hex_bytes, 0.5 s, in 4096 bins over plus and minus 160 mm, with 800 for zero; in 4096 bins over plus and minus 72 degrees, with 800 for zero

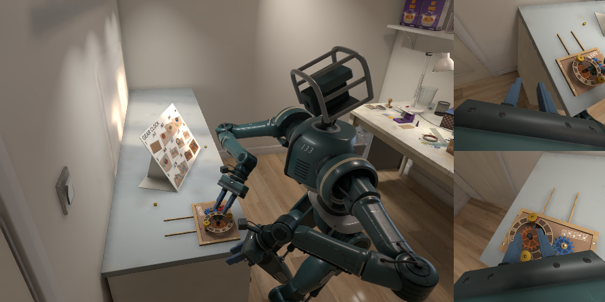R -8 750 896, -48 71 -51, -74 -1 68, 31. L 32 722 644, -64 74 21, 31 0 95, 32. Base. Camera 836, 1 49 87, 100 -2 0

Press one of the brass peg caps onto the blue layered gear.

665C5F62C78D7F4882B81800800800800800800B56800800800
